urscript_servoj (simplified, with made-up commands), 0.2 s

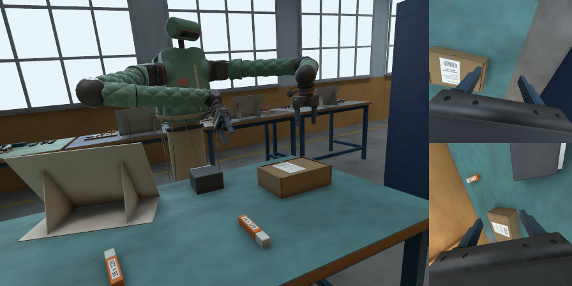R joints 80 34 -99 122 34 -84 5, 709 -14 1010, 64 0 -76, -76 0 -64, 80. L joints 85 58 -94 104 85 -82 46, 765 355 1024, 1 0 -100, 0 100 0, 80. Torso joints 788. Base. Camera 1581 -402 1203, -91 34 -22, 37 93 -10
right: servoj([1.3898, 0.5857, -1.7220, 2.1329, 0.5946, -1.4699, 0.0867])
right: rq_move(69)
left: servoj([1.4803, 1.0182, -1.6406, 1.8141, 1.4807, -1.4285, 0.8028])
left: rq_move(70)
set_torso([0.788])
set_base([0.000, 0.000, 0.0000])

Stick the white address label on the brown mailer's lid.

right: servoj([1.3896, 0.5852, -1.7220, 2.1288, 0.5972, -1.4705, 0.0853])
left: servoj([1.4746, 1.0133, -1.6362, 1.8076, 1.4796, -1.4341, 0.8022])
set_base([0.000, 0.000, 0.0005])
